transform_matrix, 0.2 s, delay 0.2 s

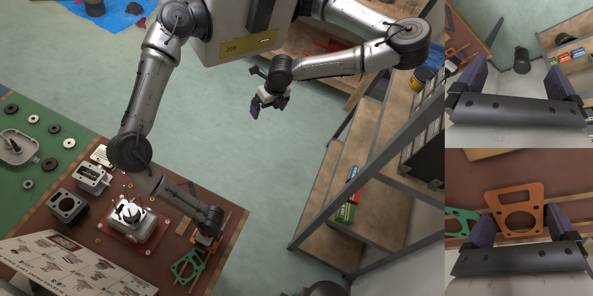R 487 -298 21, 0 0 -100, -60 80 0, 83. L 250 12 319, 0 0 -100, 0 100 0, 94. Base. Camera 774 -526 1164, -44 33 -84, 44 89 12
right matrix: -0.799 -0.602 0.001 0.487 -0.602 0.799 -0.003 -0.298 0.001 -0.003 -1.000 0.021; gripper: 0.083
left matrix: -1.000 0.000 0.000 0.250 0.000 1.000 0.000 0.012 0.000 0.000 -1.000 0.319; gripper: 0.094
base: 0.000 0.000 0.000

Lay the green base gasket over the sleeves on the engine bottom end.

right matrix: -0.849 -0.529 -0.002 0.497 -0.529 0.849 0.005 -0.309 -0.001 0.005 -1.000 0.055; gripper: 0.077
left matrix: -1.000 0.000 0.000 0.250 0.000 1.000 -0.001 0.013 0.000 -0.001 -1.000 0.319
